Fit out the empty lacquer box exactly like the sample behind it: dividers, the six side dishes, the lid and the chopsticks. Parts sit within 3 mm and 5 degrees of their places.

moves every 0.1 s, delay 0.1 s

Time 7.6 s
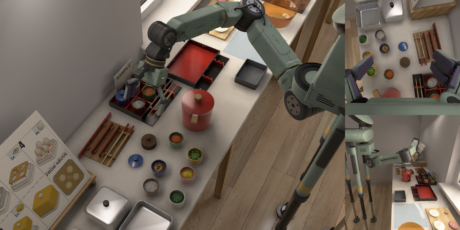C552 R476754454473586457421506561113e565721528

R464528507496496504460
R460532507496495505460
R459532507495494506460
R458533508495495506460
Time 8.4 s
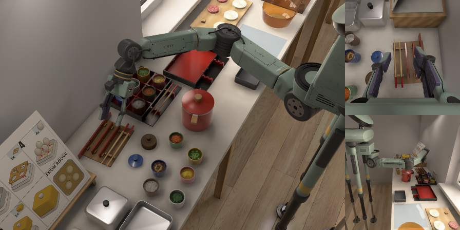C552 R444779459471576442412503548041e546746518

R463531507497496504500
R469529505499498503500
R479523503
R488516503
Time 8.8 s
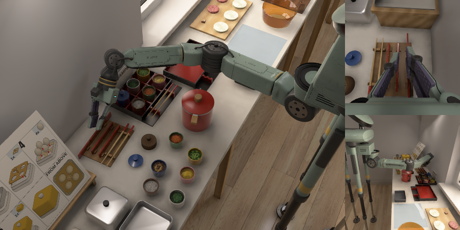C552 R430791462471572437410501543013e537753507

R495507502500501501500
hold
hold
hold
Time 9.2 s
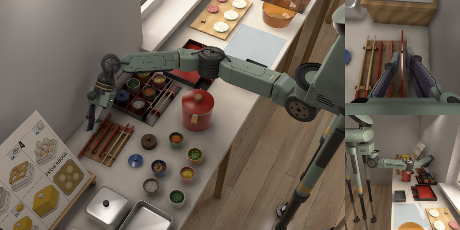C552 R428794462470572438410500544013e537754506

hold
R498505497
R497510494
R497516493
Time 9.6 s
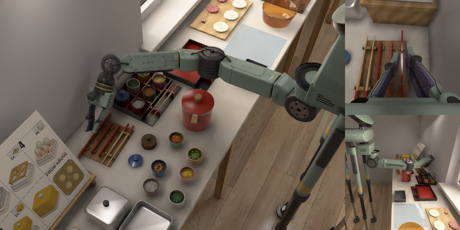C552 R427796461469572438410500544013e536755505

R498517496
R500516498
R500514499
R500508500
